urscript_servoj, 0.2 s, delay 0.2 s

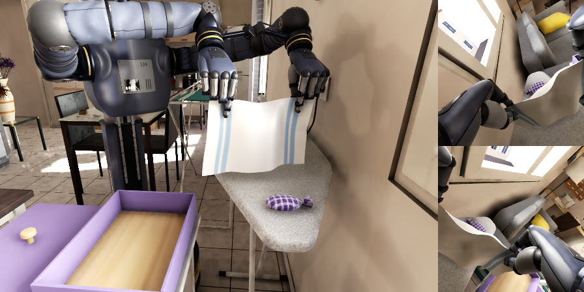R joints 104 11 -90 83 66 -97 93, 598 -3 1076, 0 0 -100, 92 -40 0, 0, tips 15 38 125, 16 53 126, 7 45 63, -10 43 56, -22 41 51. L joints 105 37 -97 76 95 -59 16, 672 164 1076, -3 -6 -100, -91 42 0, 0, tips 14 -38 125, 17 -52 126, 7 -45 62, -10 -43 56, -22 -42 51. Torso joints 665. Base. Camera 1026 -368 1192, -73 60 -33, 63 77 0
servoj([1.8169, 0.1842, -1.5757, 1.4541, 1.1590, -1.6958, 1.6228]) # right
rq_move(255) # right
set_thumb([0.015, 0.038, 0.125]) # right
set_index([0.016, 0.053, 0.126]) # right
set_middle([0.007, 0.045, 0.063]) # right
set_ring([-0.010, 0.043, 0.056]) # right
set_little([-0.022, 0.041, 0.051]) # right
servoj([1.8374, 0.6491, -1.6850, 1.3210, 1.6630, -1.0300, 0.2840]) # left
rq_move(255) # left
set_thumb([0.014, -0.038, 0.125]) # left
set_index([0.017, -0.052, 0.126]) # left
set_middle([0.007, -0.045, 0.062]) # left
set_ring([-0.010, -0.043, 0.056]) # left
set_little([-0.022, -0.042, 0.051]) # left
set_torso([0.665])
set_base([0.000, 0.000, 0.0000])

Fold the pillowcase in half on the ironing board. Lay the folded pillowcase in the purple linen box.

servoj([1.7874, 0.4123, -1.5446, 1.5572, 1.1532, -1.4875, 1.2748]) # right
set_thumb([0.020, 0.076, 0.105]) # right
set_index([0.024, 0.017, 0.104]) # right
set_ring([-0.011, 0.042, 0.056]) # right
set_little([-0.021, 0.041, 0.051]) # right
servoj([1.9514, 0.6067, -1.8073, 1.5323, 1.4523, -1.0686, 0.8730]) # left
set_thumb([0.020, -0.076, 0.104]) # left
set_index([0.025, -0.015, 0.103]) # left
set_ring([-0.011, -0.042, 0.056]) # left
set_base([0.000, 0.000, -0.0002])
